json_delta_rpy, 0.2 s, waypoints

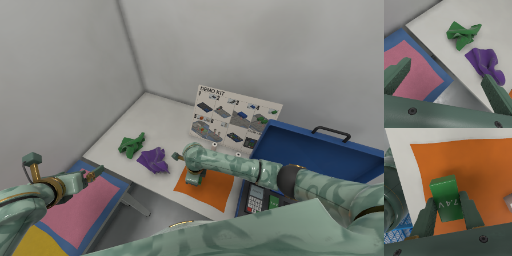R 328 -74 92, 1 -1 -100, 90 -44 1, 36. L 353 298 278, 67 0 -74, -1 -100 -1, 110. Base. Head -12 52. Camera 96 -15 749, 61 -12 -78, -20 -98 0

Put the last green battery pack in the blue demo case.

{"right": {"position": {"x": -19.2, "y": -39.0, "z": 4.4}, "rotation": {"roll": -0.1, "pitch": 0.6, "yaw": 7.5}, "grip": 0.29}, "left": {"position": {"x": -0.2, "y": -0.3, "z": 0.3}, "rotation": {"roll": 0.1, "pitch": 0.0, "yaw": 0.0}}, "base": {"forward": -0.1, "left": 0.0, "turn_left": 0.0}}
